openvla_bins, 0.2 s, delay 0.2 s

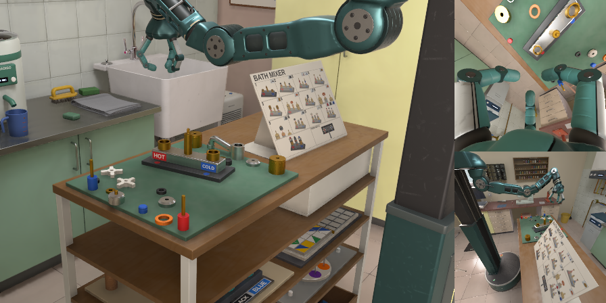R -177 -226 1405, -4 93 36, -27 34 -90, 40, tips 0 -27 137, 25 15 137, -25 15 137. Base. Camera 568, 4 -94 -35

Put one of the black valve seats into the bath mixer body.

105 148 110 129 105 119 49 128 133 125 129 129 129 127 129 129 128 128 128
